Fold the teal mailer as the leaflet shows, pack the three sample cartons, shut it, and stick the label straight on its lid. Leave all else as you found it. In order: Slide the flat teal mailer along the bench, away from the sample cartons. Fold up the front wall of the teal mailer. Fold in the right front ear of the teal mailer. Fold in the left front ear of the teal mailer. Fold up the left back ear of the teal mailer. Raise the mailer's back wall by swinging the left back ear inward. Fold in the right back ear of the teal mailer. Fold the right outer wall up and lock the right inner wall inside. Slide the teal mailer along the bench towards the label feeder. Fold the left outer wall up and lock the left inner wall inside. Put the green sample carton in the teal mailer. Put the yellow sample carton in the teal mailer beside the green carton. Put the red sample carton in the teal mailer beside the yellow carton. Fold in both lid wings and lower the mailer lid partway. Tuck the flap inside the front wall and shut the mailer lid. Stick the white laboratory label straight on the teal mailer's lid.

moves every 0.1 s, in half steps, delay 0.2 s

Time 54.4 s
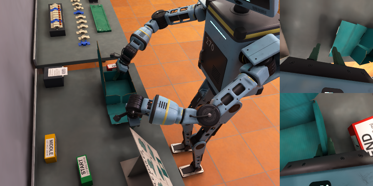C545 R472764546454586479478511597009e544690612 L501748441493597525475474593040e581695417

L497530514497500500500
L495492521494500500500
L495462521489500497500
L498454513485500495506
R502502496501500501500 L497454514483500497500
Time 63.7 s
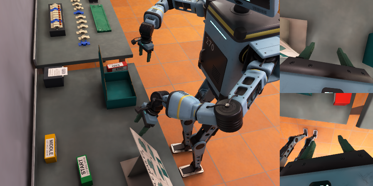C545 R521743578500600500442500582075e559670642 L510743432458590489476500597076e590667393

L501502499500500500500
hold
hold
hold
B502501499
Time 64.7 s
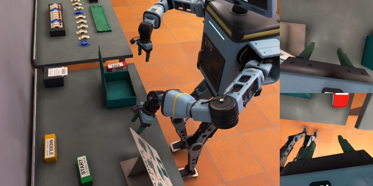C545 R518743577500600500444500583075e558670641 L503742431457590490479500598076e583662392

B557520467
B560521465
B561522464
B560521465
B556519467
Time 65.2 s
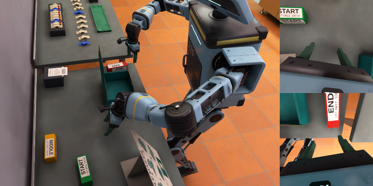C545 R498743574500600500454500589075e546670634 L466742431456590496490500600076e543662384

L500500503 B549517471
B541515475
B530511482
B518507489
B508503495
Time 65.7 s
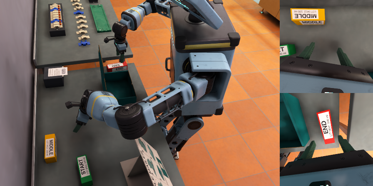C545 R480743574501600500465500594075e534670627 L432743435456590501501500600076e501662379

hold
hold
hold
hold
hold
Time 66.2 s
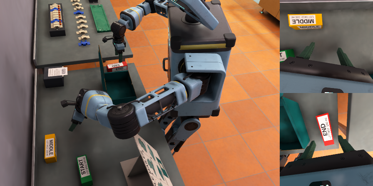C545 R479743574500600500466500594075e532670626 L429742436456590501503500600076e494662379

hold
hold
L516504461493526491500
L532508419487552483500
L537508399486562480500
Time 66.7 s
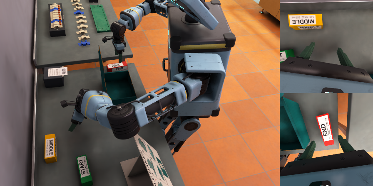C545 R478743574500600500466500594075e532670626 L430743433459591502510502599076e496661377

L539508400485564479500
L537508403485562479500
L538508401486564477500e535488465
L536508400485564479500e531490472
L537506399485564479500e528496477
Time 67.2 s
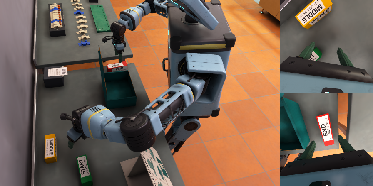C545 R478743574500600500466500594075e532670626 L440745409478597508559507581076e506658365

L538506397485564479500e525498482
L535508407486558480500e517500487
L521504441491538488500
hold
L500498500
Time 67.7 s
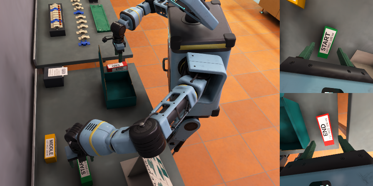C545 R478743574500600500466500594075e532670626 L450747384499600502593500537076e513656359

hold
L500502500498500499500
hold
L501514503500502500497
L501538505499506502496
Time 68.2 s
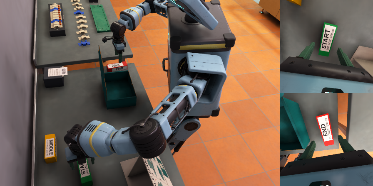C545 R478743574500600500466500594075e532670626 L450747383500600500594500534076e513656359

L501556505499506502497
L501560503
L502552501500500500497
L502536501
L500520500500500500497
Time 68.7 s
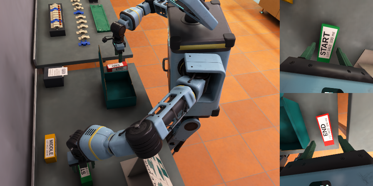C545 R478743574500600500466500594075e532670626 L450759384500600500595500531066e511661361

hold
L500502500500500500497
hold
L500500500500500500497
hold
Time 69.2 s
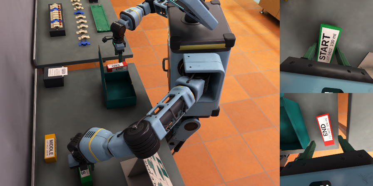C545 R478743574500600500466500594075e532670626 L450762384500600500595500531061e510664363

L500500500500500500497
hold
L500500500500500500497
hold
L500500500500500500497
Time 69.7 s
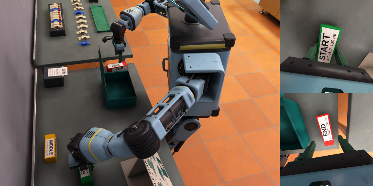C545 R478743574500600500466500594075e532670626 L450762384500600500595500531051e510664363

hold
L500500500500500500497
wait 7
L500498500
hold
hold
L500486500
L500470500e506480494
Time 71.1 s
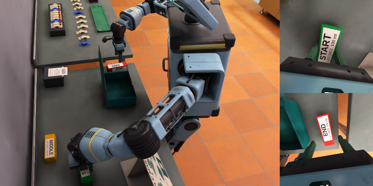C545 R478743574500600500466500594075e532670626 L450762384500600500595500531047e510664363

L500448500e512470488
L503434507500498500500e515468486
L517442542500484500500e511474490
L526456581500472500500e498478499
L539468598500466500500e490484506
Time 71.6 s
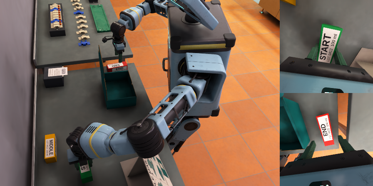C545 R478743574500600500466500594075e532670626 L451751385500600500594500533047e512658360

L547468598500464500500
L554468593500464500500
L562474591501464498500
L567476587501464498500
L571478584501464498500e484490516
